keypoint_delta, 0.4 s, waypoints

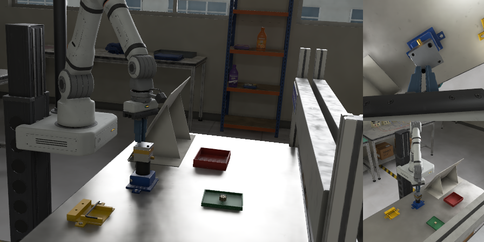R -109 401 1299, 0 100 0, -62 0 -79, 8. Base. Camera 1349, 1 25 97, 100 -5 0

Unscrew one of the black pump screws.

R500500500496500495505500507
